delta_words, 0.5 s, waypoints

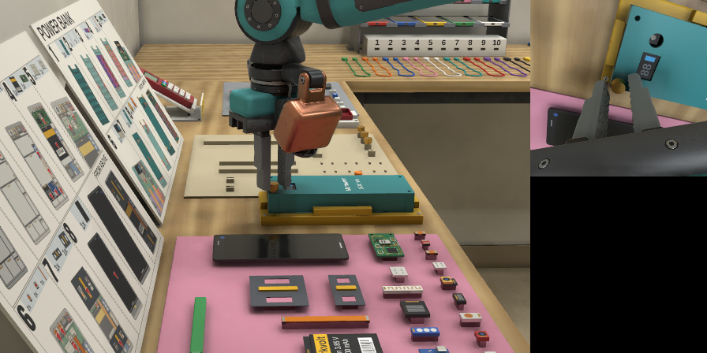R 14 327 985, 0 100 0, 86 0 51, 21. Camera 1208, 0 31 95, 100 -1 0

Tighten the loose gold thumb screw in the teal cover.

R right 0 ccw 10 close 21
